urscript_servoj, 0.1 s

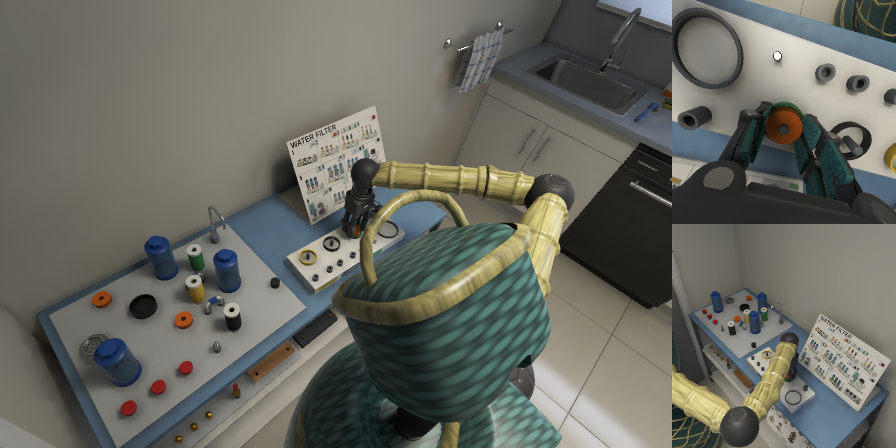R joints 103 62 68 113 92 79 -143, 667 -334 66, -1 0 -100, -21 98 0, 42. Torso joints 553. Camera -1 203 986, 56 -39 -73, -46 -88 11
servoj([1.8060, 1.0907, 1.1929, 1.9805, 1.6061, 1.3825, -2.4923])
rq_move(160)
set_torso([0.553])

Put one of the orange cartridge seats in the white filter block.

servoj([1.8070, 1.0920, 1.1933, 1.9803, 1.6073, 1.3832, -2.4940])
rq_move(118)
